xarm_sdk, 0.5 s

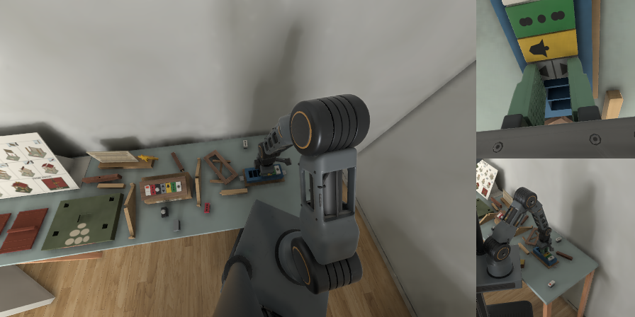R 353 213 66, 0 -1 -100, -85 -53 0, 25. Base. Head 24 61. Camera -3 191 775, 45 20 -87, 40 -92 0
arm.set_servo_cartesian([352.5, 212.7, 65.9, 179.7, -0.6, -57.9])
arm.set_gripper_position(223)
base.move(0.0, 0.0, 0.0)
head.move(23.6, 60.6)

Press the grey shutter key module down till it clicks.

arm.set_servo_cartesian([335.8, 228.5, 95.4, 179.3, -0.1, -57.8])
arm.set_gripper_position(449)
base.move(0.2, 0.0, 0.0)
